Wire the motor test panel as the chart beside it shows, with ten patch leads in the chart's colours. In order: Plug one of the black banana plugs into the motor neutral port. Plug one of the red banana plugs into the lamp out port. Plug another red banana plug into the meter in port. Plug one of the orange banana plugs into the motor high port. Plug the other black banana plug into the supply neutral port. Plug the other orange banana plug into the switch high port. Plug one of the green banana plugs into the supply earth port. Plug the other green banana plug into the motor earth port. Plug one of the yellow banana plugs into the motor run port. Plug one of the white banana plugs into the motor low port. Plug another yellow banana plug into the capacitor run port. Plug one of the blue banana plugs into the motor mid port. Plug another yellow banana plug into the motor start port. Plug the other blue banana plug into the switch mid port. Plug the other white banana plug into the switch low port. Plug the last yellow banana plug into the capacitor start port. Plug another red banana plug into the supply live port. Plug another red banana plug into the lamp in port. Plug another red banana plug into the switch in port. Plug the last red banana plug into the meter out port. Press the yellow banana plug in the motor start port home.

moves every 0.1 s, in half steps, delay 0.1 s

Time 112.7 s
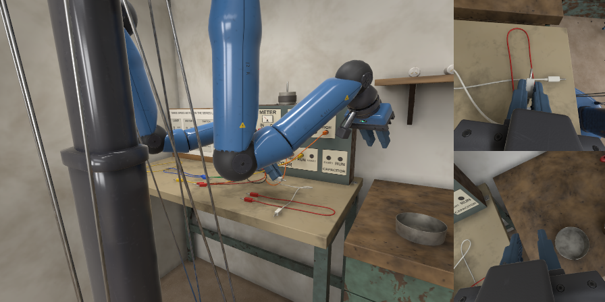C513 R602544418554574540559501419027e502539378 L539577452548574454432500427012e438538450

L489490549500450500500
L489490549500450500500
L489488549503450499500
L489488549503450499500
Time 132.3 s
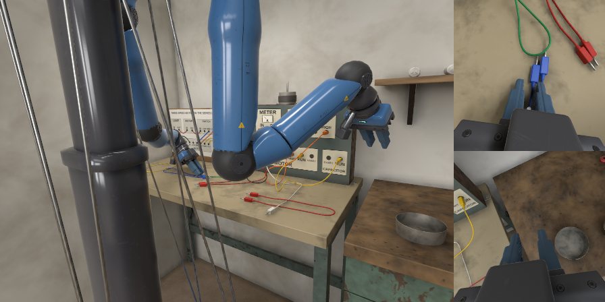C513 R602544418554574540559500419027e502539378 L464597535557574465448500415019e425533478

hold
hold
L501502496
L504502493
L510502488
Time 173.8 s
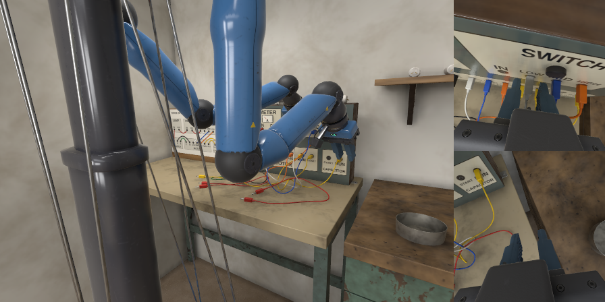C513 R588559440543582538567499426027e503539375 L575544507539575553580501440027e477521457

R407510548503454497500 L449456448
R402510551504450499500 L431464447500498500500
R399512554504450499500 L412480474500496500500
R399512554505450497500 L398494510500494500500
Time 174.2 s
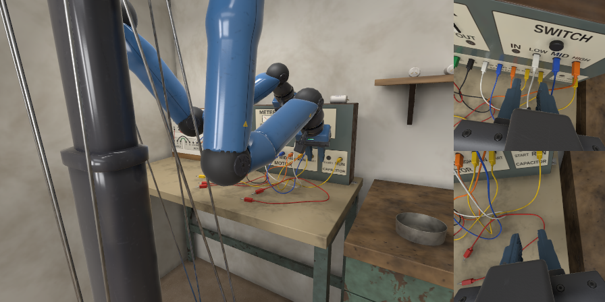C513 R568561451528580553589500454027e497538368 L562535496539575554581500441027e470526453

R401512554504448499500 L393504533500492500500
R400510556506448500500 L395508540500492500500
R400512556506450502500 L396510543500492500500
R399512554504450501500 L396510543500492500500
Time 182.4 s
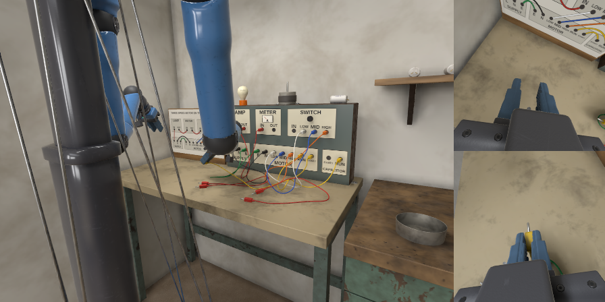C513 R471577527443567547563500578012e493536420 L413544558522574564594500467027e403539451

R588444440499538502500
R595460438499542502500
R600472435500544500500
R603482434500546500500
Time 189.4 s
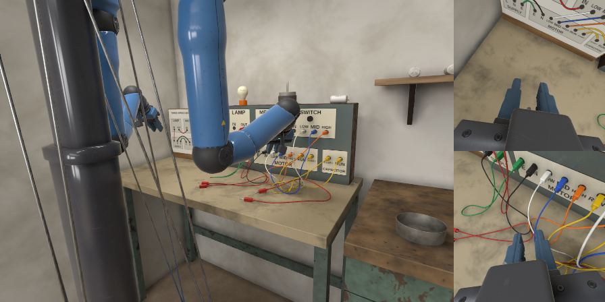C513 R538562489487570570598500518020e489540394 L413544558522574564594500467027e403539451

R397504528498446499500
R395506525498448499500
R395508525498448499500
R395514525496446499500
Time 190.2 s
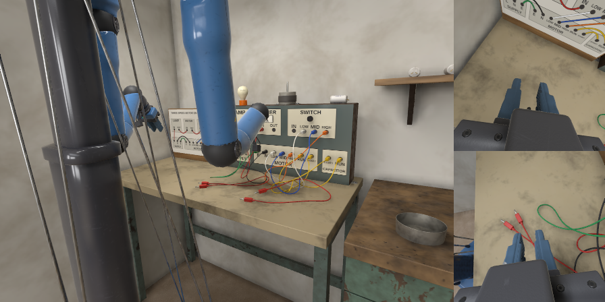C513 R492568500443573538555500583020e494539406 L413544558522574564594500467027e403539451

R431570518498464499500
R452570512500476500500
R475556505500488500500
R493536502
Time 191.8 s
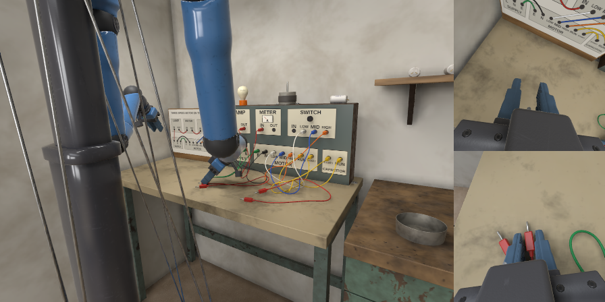C513 R471597507436575520529499596020e494537418 L413544558522574564594500467027e403539451

hold
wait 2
R500498500
R500488500
R500474500
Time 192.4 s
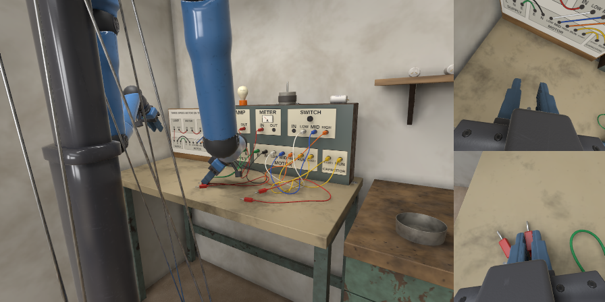C513 R471597507437575520529499596012e494537418 L413544558522574564594500467027e403539451

R501450503500504500500
R502432507499510502500
R508436519499524502500
R513450531500540500500
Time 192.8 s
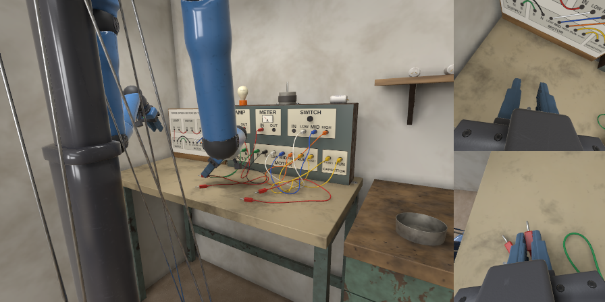C513 R471587507437575522533499594012e494537416 L413544558522574564594500467027e403539451

R516468536500548500500
R515480538502550501500
R515484538502550501500
R517484539500550500500
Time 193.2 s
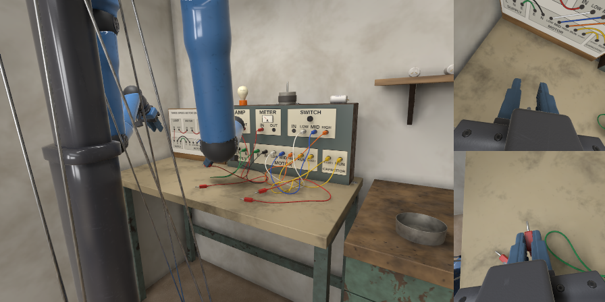C513 R474579515448575542563500578012e492538411 L413544558522574564594500467027e403539451

R517484539500550500500
R516486536500550500500
R516486536500550500500
R515484538500550500500
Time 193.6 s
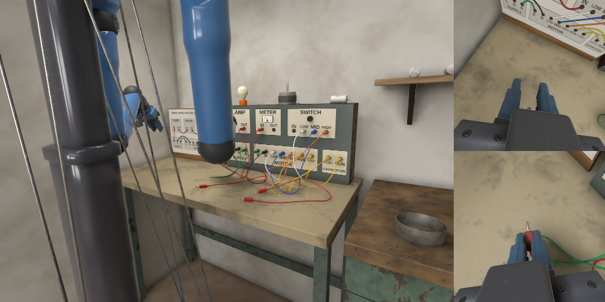C513 R478576524468575558588500548012e491539410 L413544558522574564594500467027e403539451

R515484538500550500500
R518484537500550500500
R518484537500550500500
R516484536500550500500
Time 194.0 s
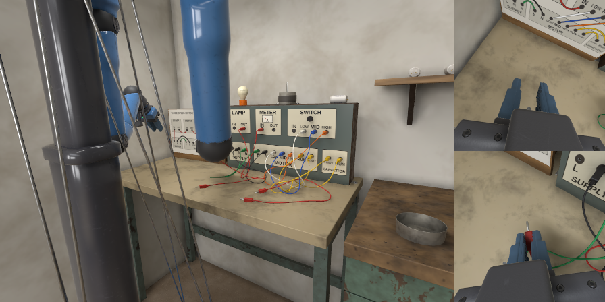C513 R482573532493575566599500512012e489538414 L413544558522574564594500467027e403539451

R516486536500550500500
R516486536500550500500
R517486539500550500500
R520488542500548500500
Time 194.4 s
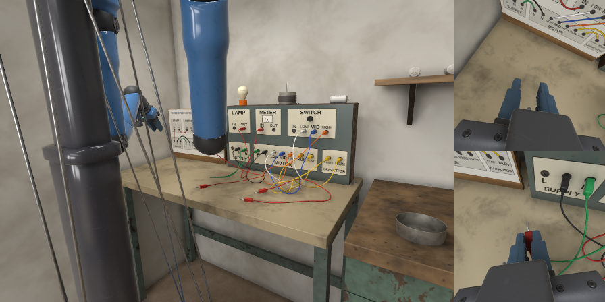C513 R485569541518575564596499474012e486535424 L413544558522574564594500467027e403539451

R528496551500544500500
R534506557500538500500
R536516553500522500500
R532522544
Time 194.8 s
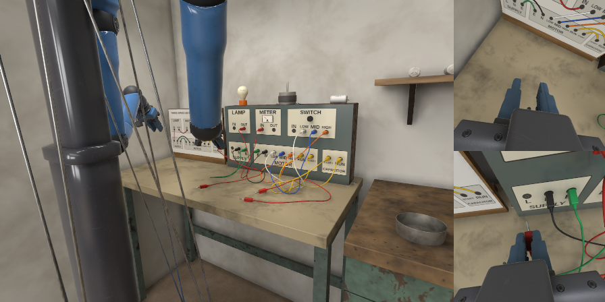C513 R491569552539574554582499443012e482527441 L413544558522574564594500467027e403539451

R524520529
R515512518
hold
R502500501
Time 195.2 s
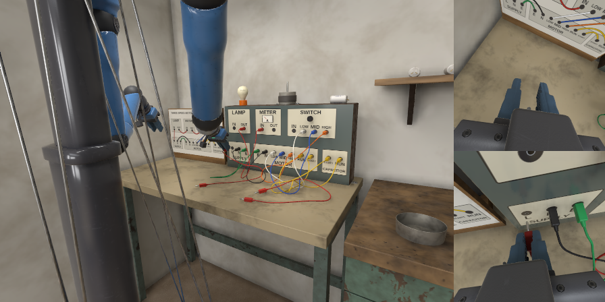C513 R497573560540574553580499441012e483522449 L413544558522574564594500467027e403539451

hold
hold
hold
R505500506502502501500
R507500511
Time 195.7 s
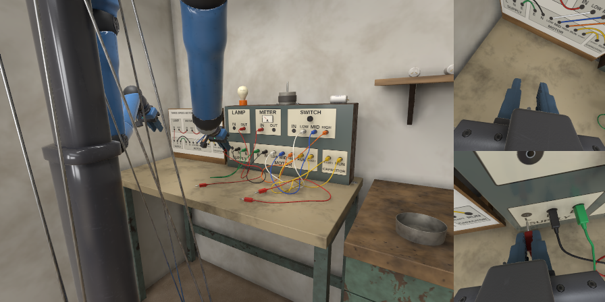C513 R497573560540574553581499441012e483522449 L413544558522574564594500467027e403539451

R510500514
R512500516
R514500517
R516500522
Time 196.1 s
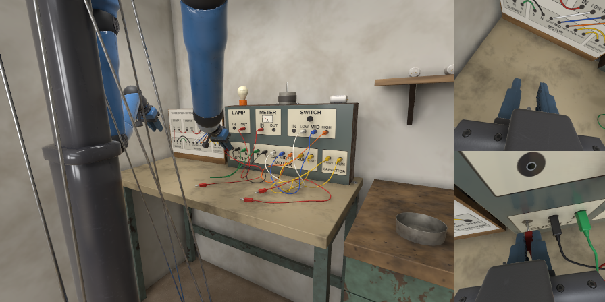C513 R499573562540574553580500440012e484519452 L413544558522574564594500467027e403539451

R514500521
R515500519
R516500522
R517500524
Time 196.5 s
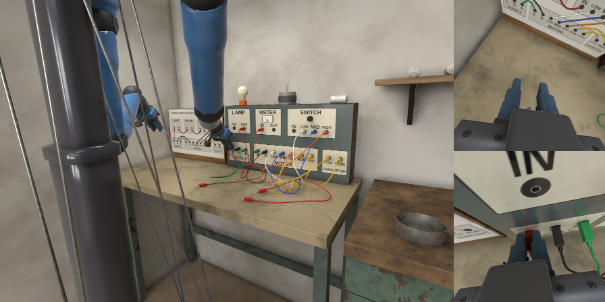C513 R501573565540575553580500440012e485516456 L413544558522574564594500467027e403539451

hold
R514500521
R507500511
R499500502
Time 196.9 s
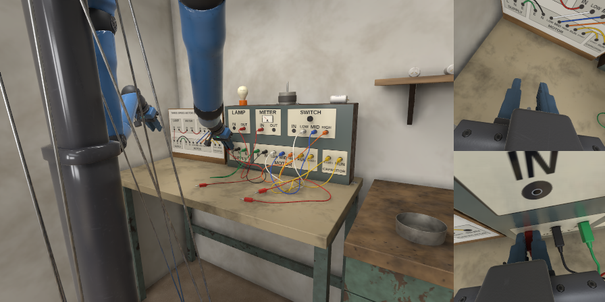C513 R501573565540575552580499440012e485515457 L412544557522573564594500467027e403539451

R500500500
R500500500
hold
hold
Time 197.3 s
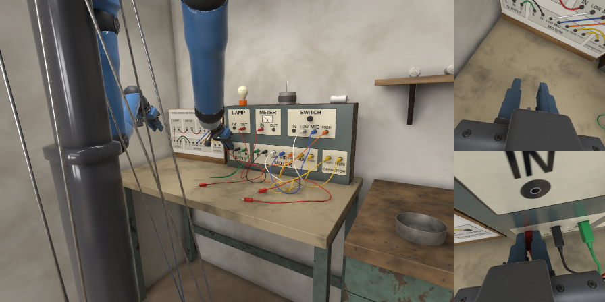C513 R501573565540575553580500440012e485517456 L413544558522574564594500467027e404539451

hold
hold
R500500500500500500515
hold
hold
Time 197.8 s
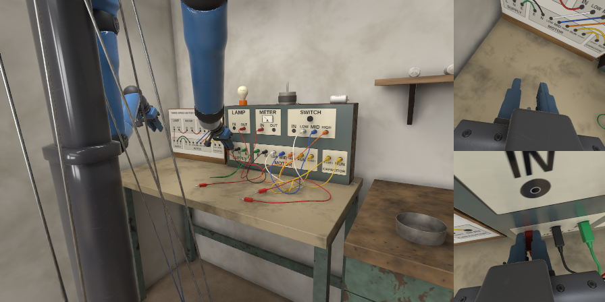C513 R501573565540574553580500440012e485517456 L413544558522574564594500467027e403539451

hold
hold
hold
R497496497
R492488491
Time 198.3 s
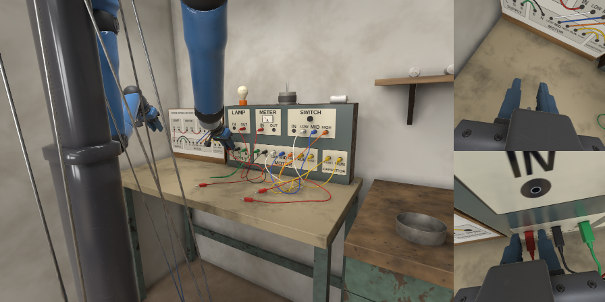C513 R501573566540574553580500440027e485517455 L413544558522574564594500467027e403539451

R482474477
R471458459
R461454444500494500500
R452462428500484500500
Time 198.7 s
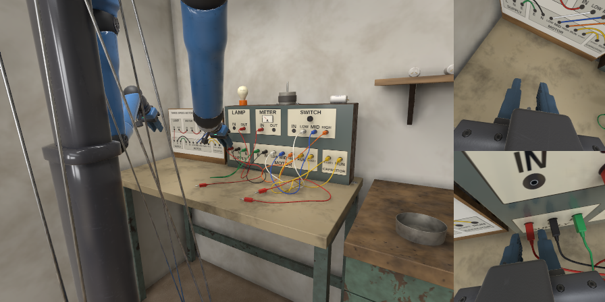C513 R498567560540574553580500440027e483521449 L413544558522574564594500467027e403539451

R456480427500472500500
R468498442497460501500
R480508456497452501500
R487512462497448501500
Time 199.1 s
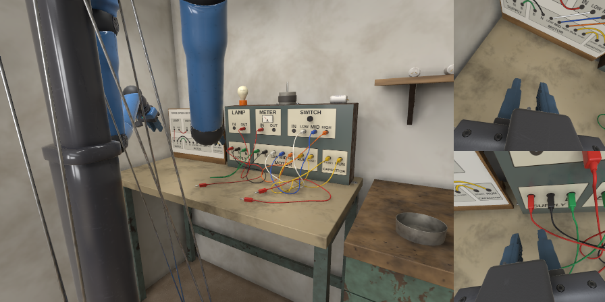C513 R488562546528575560591500458027e484532433 L413544558522574564594500467027e403539451

R490514465497448501500
R489514467500448500500
R488512467498448499500
R488512465498448499500
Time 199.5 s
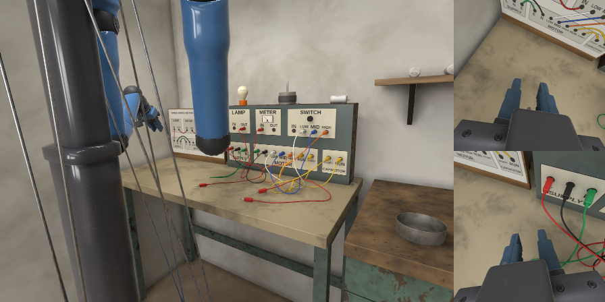C513 R485566537499576565600500502027e489537419 L413544558522574564594500467027e403539451

R488514465498448499500
R488516465498448499500
R489512467498448499497
R490514465496448499500
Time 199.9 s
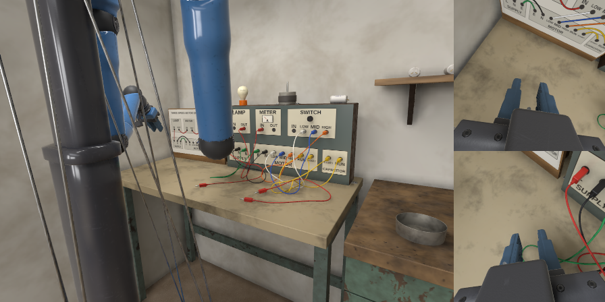C513 R483569529474577558591500541027e492537416 L413544558522574564594500467027e403539451

R490514465498448499500
R488514465499448497500
R488512467499448497500
R488512465498448499500
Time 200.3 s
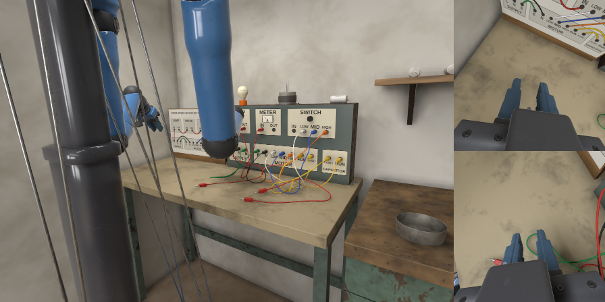C513 R480571522456578545571500570024e493537417 L413544558522574564594500467027e403539451

R490514465499448497500
R490514465499450497500
R488514465499450497500
R488512465499448497500
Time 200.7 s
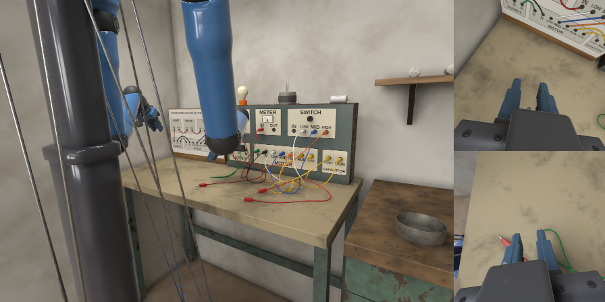C513 R478575514443579524539500592024e495536422 L413544558522574564594500467027e403539451

R488514465499448497500
R489516467499448497500
R489526467499452497500
R492540472501458498500
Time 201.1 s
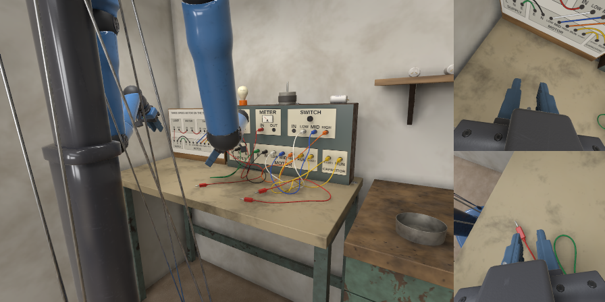C513 R475578506440580499499500600024e496533428 L413544558522574564594500467027e403539451

R494544479501470498500
R497536491
R501524498
R502510501
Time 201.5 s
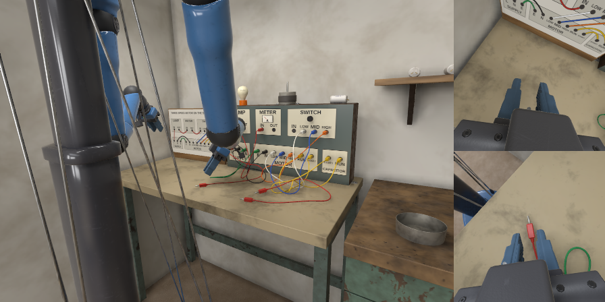C513 R474587502442581486477500597024e495532431 L413544558522574564594500467027e403539451

hold
hold
R490510497500498500500
R480522496501496498500
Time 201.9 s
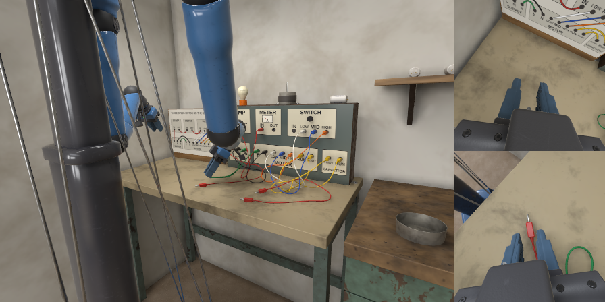C513 R474588502442581486477500597024e496532431 L413544558522574564594500467027e403539451

R478532495501496498500
R480538496
R486532498502498501500
R494522498502500501476
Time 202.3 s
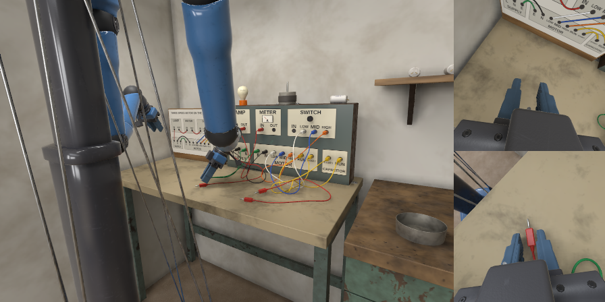C513 R470595501443581485475501597024e494532432 L413544558522574564594500467027e403539451

R498510499500500500500
R501502498
hold
R500500500
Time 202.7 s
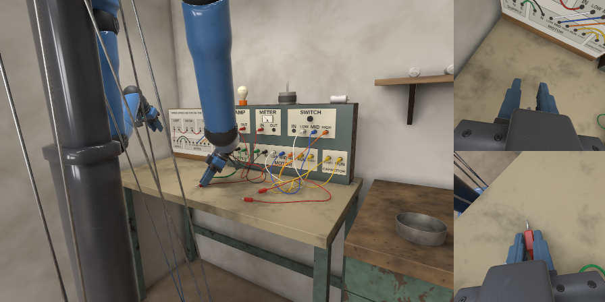C513 R469598501443581485474500597013e494532432 L413544558522574564594500467027e403539451

hold
R500498500
R500488500
R500474500
R499450502500504500500
